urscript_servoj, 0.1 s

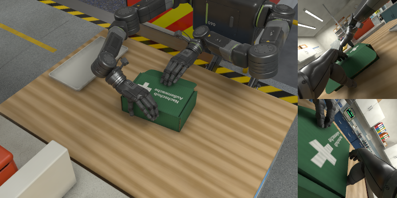R joints 94 16 -80 42 135 -69 -88, 658 -21 52, 17 36 -91, -18 93 33, 85, tips 15 -3 124, 21 97 125, 4 97 125, -13 97 122, -28 97 106. L joints 104 12 -104 128 20 -106 111, 465 -28 65, 57 -4 -82, -82 5 -57, 90, tips 15 5 124, 21 -99 126, 4 -100 126, -12 -100 122, -27 -98 105. Torso joints 192. Base. Camera 1329 466 953, -58 -40 -71, -56 83 0
servoj([1.6395, 0.2854, -1.3948, 0.7340, 2.3483, -1.1964, -1.5397]) # right
rq_move(30) # right
set_thumb([0.015, -0.003, 0.124]) # right
set_index([0.021, 0.097, 0.125]) # right
set_middle([0.004, 0.097, 0.125]) # right
set_ring([-0.013, 0.097, 0.122]) # right
set_little([-0.028, 0.097, 0.106]) # right
servoj([1.8170, 0.2136, -1.8238, 2.2375, 0.3416, -1.8470, 1.9308]) # left
rq_move(16) # left
set_thumb([0.015, 0.005, 0.124]) # left
set_index([0.021, -0.099, 0.126]) # left
set_middle([0.004, -0.100, 0.126]) # left
set_ring([-0.012, -0.100, 0.122]) # left
set_little([-0.027, -0.098, 0.105]) # left
set_torso([0.192])
set_base([0.000, 0.000, 0.0000])

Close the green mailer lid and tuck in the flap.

servoj([1.6361, 0.2819, -1.3947, 0.7276, 2.3491, -1.1986, -1.5448]) # right
set_index([0.021, 0.097, 0.126]) # right
set_little([-0.027, 0.097, 0.107]) # right
servoj([1.8368, 0.2226, -1.8499, 2.2197, 0.3058, -1.8234, 1.9353]) # left
set_little([-0.028, -0.100, 0.105]) # left
set_torso([0.193])
